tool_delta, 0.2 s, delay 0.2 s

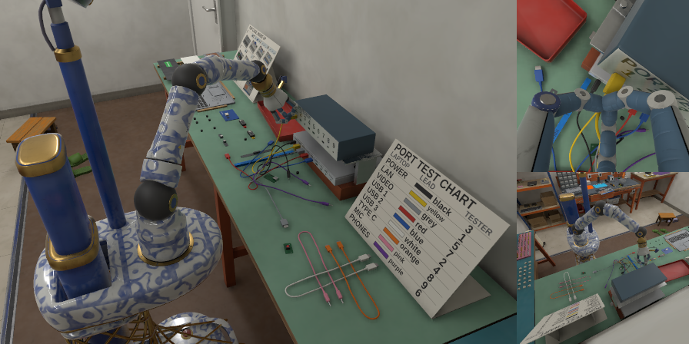R 90 748 1423, 46 85 25, 44 3 -90, 0, tips 0 -5 132, 7 3 131, -1 9 135. Base. Camera 1722, -2 57 82, 100 3 0

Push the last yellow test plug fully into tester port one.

R506501504500500500512t500516488i481491483m519481475 B500500500
